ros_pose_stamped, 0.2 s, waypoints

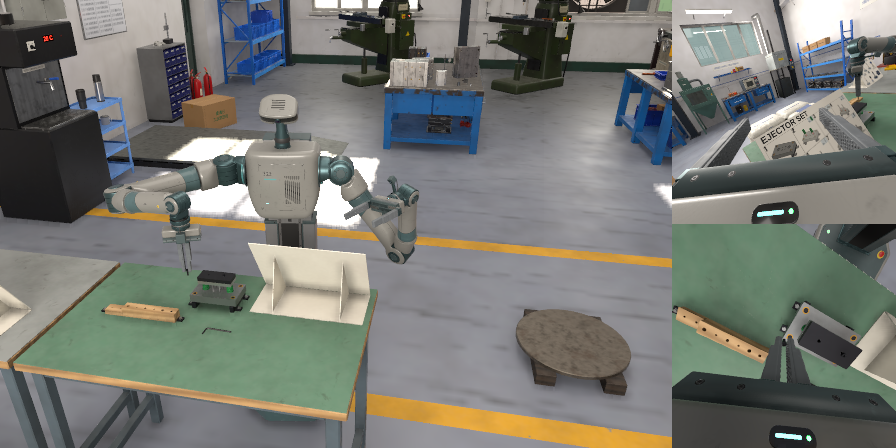R 484 -317 1003, 1 0 -100, -18 98 0, 9. L 442 317 1184, 71 -70 -7, -71 -70 -13, 128. Base. Camera 2160 282 2002, -90 -3 -44, -3 100 -1
right_pose: {position: {x: 0.4842, y: -0.3168, z: 1.0032}, orientation: {x: -0.090, y: 0.996, z: -0.001, w: 0.004}}
right_gripper: {position: 0.0090}
left_pose: {position: {x: 0.4416, y: 0.3174, z: 1.1839}, orientation: {x: 0.657, y: -0.322, z: 0.645, w: 0.219}}
left_gripper: {position: 0.1280}
base: {forward: 0.0000, left: 0.0000, turn_left: 0.000}

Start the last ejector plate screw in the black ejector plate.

right_pose: {position: {x: 0.4743, y: -0.2731, z: 1.0119}, orientation: {x: -0.317, y: 0.948, z: 0.000, w: 0.003}}
right_gripper: {position: 0.0000}
left_pose: {position: {x: 0.4416, y: 0.3174, z: 1.1839}, orientation: {x: 0.657, y: -0.321, z: 0.646, w: 0.219}}
base: {forward: 0.0000, left: 0.0001, turn_left: 0.000}
